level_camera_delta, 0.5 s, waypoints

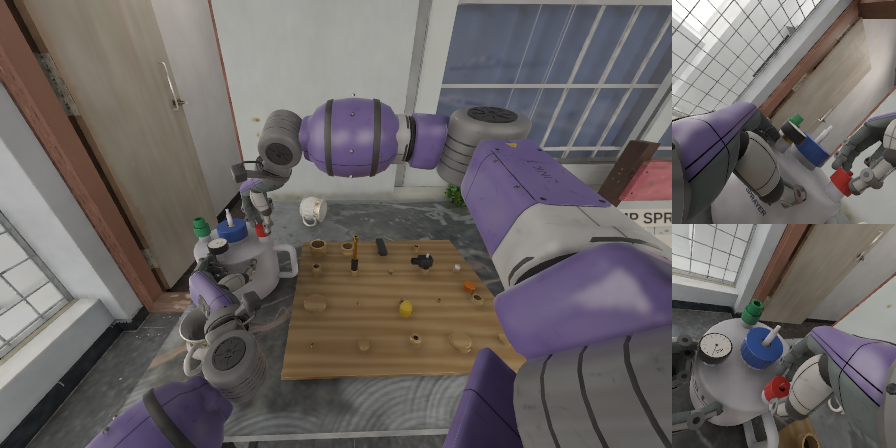R -169 265 447, 0 100 0, -71 0 70, 31, tips 15 23 125, 24 69 126, 6 70 125, -10 40 66. L -215 310 375, 8 12 99, 97 21 -11, 41, tips 18 -8 124, 15 -86 126, 6 -44 74, -10 -40 66. Base. Head -48 31. Camera 442, 0 51 86, 100 0 0

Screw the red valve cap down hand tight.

R500500500500516500478t501518495i499490497m500491497r500500497 L500504501499500499497t500498500i498503499m500500500r500500500 B500500500 E500500
